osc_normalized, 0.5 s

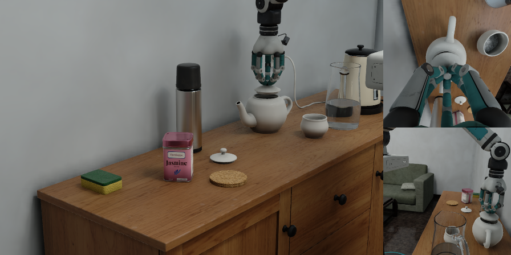R 692 -164 170, 0 0 -100, -57 82 0, 14, tips 0 -15 146, 14 -4 147, 9 12 146, -9 12 146, -14 -4 147. Camera -480 1523 621, 64 -71 -29, -75 -66 -1

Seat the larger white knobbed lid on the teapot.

[0.004, 0.006, -0.008, 0.000, 0.000, 0.000, 1.00, 0.000, 0.000, 0.000, 0.000, 0.000, 0.000, 0.000, 0.000, 0.000, 0.000, 0.000, 0.000, 0.000, 0.000, 0.000]
